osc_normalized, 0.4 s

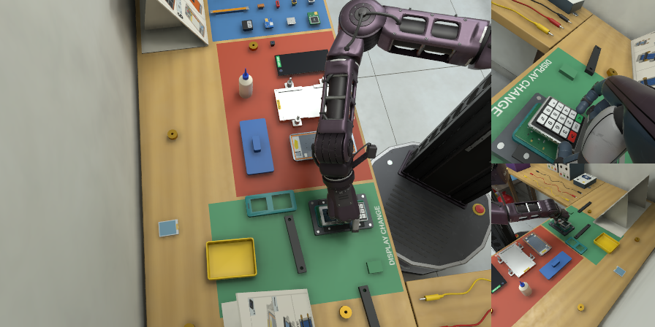R 415 -290 35, -13 16 -98, 76 64 0, 24, tips 14 15 91, 13 66 92, 5 37 53, -8 36 47, -18 35 43. Base. Camera 729 -368 901, -31 -20 -93, -53 85 -1

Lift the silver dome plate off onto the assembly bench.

[0.397, 0.164, 0.011, 0.000, 0.000, 0.000, 0.78, 0.000, 0.000, 0.000, 0.000, 0.000, 0.000, 0.000, 0.000, 0.000, 0.000, 0.000, 0.000, 0.000, 0.000, 0.000, 0.000, 0.000, 0.000]
